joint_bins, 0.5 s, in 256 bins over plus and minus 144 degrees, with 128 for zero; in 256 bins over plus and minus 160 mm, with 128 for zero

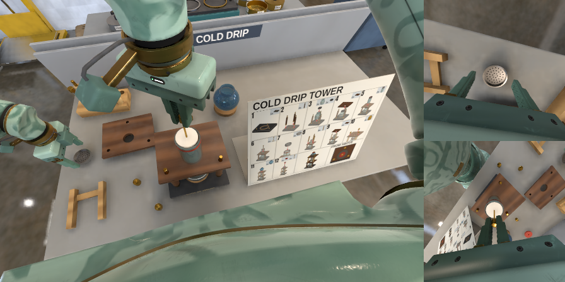R joints 114 14 -83 118 -110 113 -76, 333 -4 1051, 0 0 -100, 59 81 0, 10. L joints 93 59 -115 89 -113 70 -78, 485 390 764, -1 0 -100, 100 0 -1, 80. Torso joints 279. Base. Camera 152 -15 1294, 45 -11 -89, -24 -97 0

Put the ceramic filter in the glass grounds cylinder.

127 128 127 128 128 127 128 0 128 128 128 128 128 128 128 184 128 128 128 128
